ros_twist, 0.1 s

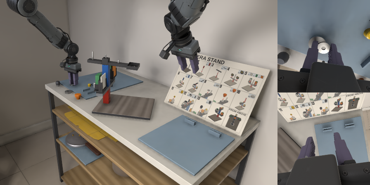R 350 -311 277, 53 0 -85, 0 -100 0, 43. L 228 409 30, 0 0 -100, 28 -96 0, 25. Base. Camera -359 -756 511, 65 65 -39, 72 -69 4

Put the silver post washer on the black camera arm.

right_twist: {linear: {x: 0.000, y: 0.000, z: 0.000}, angular: {x: 0.00, y: 0.00, z: 0.00}}
right_gripper: {position: 0.043}
left_twist: {linear: {x: 0.001, y: 0.000, z: 0.071}, angular: {x: 0.00, y: 0.00, z: 0.00}}
left_gripper: {position: 0.000}
cmd_vel: {linear: {x: 0.000, y: 0.000}, angular: {z: 0.00}}
